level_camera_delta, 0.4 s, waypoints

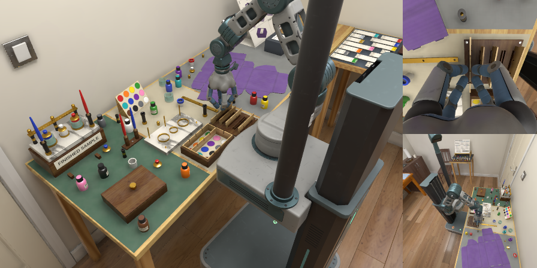R 59 769 1041, 0 100 -1, 13 -1 -99, 18, tips 0 -19 158, 19 0 157, 0 19 157, -19 0 157. Base. Camera 1595, -2 67 74, 100 3 0

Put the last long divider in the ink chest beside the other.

R500517499500500500501t500500500i500500500m500500500r500500500 B500500500
